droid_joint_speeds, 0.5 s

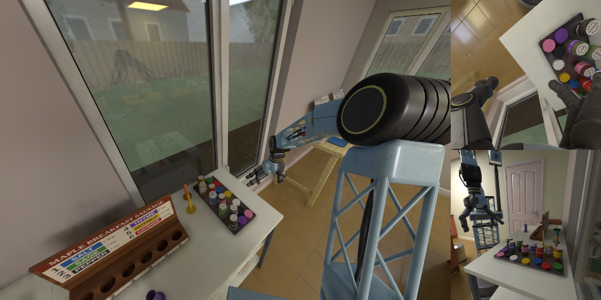R joints 6 25 15 110 -8 42 -89, 684 74 270, 8 2 -100, -22 97 1, 103, tips 0 -68 176, 30 125 157, 0 58 178, -30 120 161. Torso joints 706. Base. Camera 27 218 929, 81 14 -57, 17 -99 0

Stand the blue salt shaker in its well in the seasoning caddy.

[-0.29, 0.11, 0.08, 0.00, -0.11, -0.20, 0.17, 0.52, 0.000, 0.024, 0.000, 0.000, 0.000, 0.000, 0.000, -0.022, 0.000, 0.000, 0.000, 0.000, 0.000, 0.000, 0.000, 0.000]
